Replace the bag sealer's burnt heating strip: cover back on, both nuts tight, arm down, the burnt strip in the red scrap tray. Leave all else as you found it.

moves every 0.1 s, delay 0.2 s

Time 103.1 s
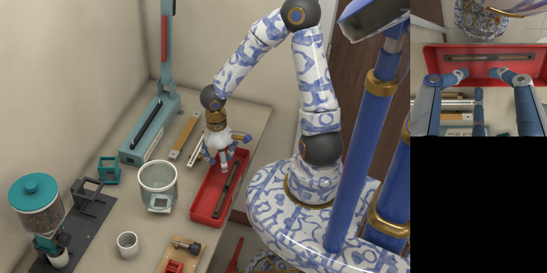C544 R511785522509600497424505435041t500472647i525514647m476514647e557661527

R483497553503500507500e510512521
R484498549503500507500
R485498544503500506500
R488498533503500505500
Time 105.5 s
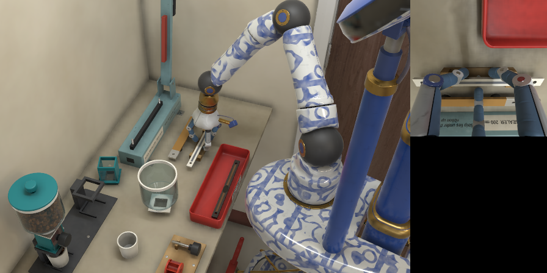C544 R498800556492600503424495435041t500472647i525514647m476514647e556676546

R500500500m504498501
Rm504498501
Rm504498501
Rm504497501
Rm504497501
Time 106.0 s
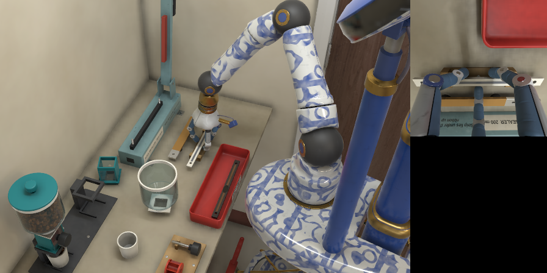C544 R498800556492600503424495435038t500471647i525514647m479512648e556676546

Rm504497501
Rm505497500
Rm507496499
Rm508496498
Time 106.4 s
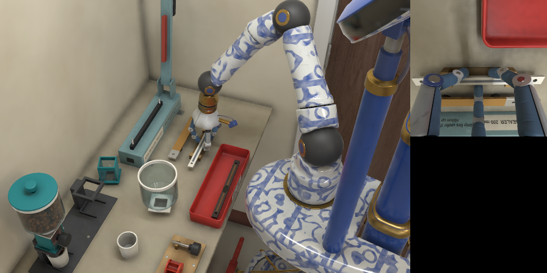C544 R498800556492600503424495435035t500471647i525514647m483510649e556676546

Rm508496497
Ri499501500
hold
R500499500i498502500m506497497
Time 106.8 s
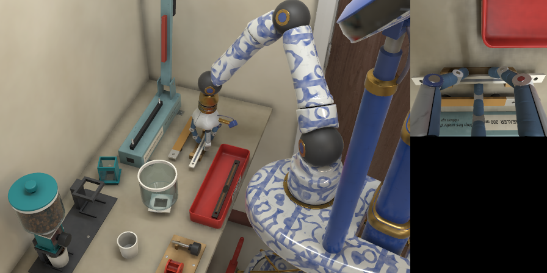C544 R498800556492600503424495435033t500471647i526513647m486508650e556676546

R500496500t500501499
R500492500
R498487501
R495481502e508495498
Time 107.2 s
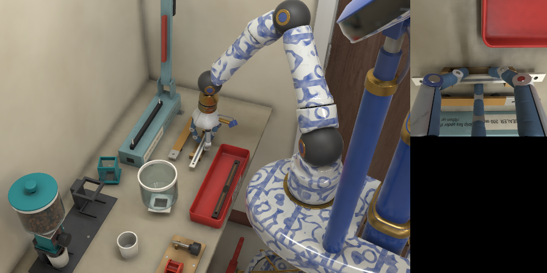C544 R498799556492600503424495435033t500471647i526513647m487508649e556676545

R488473504e507495497
R480468507
R471467508
R465469507
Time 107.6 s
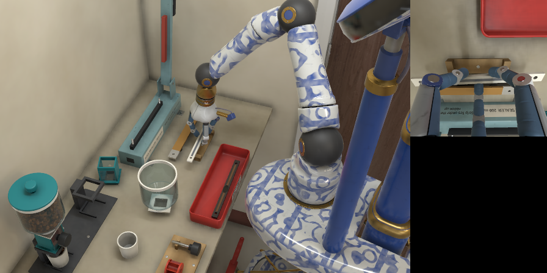C544 R495791557492600503424496435033t500471646i526513647m487508649e559673544

R461474506
R457480505
R454485506
R454489507
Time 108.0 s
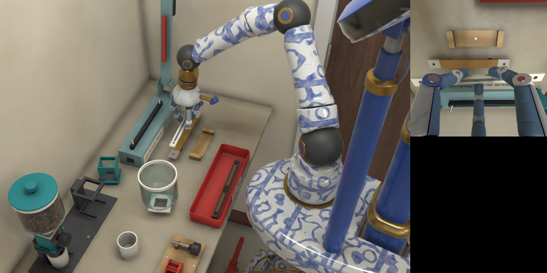C544 R481777560492600503424496435033t500471646i526514647m487508649e554674543

R456492508
R459494509
R468497509
R479499507e484516502
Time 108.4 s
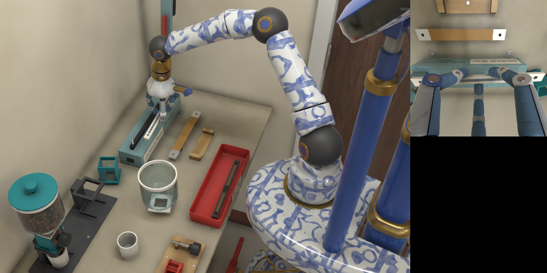C544 R461772563492600502424496435033t500471646i526514647m487508649e540682545

R490500504
R497500501
hold
hold
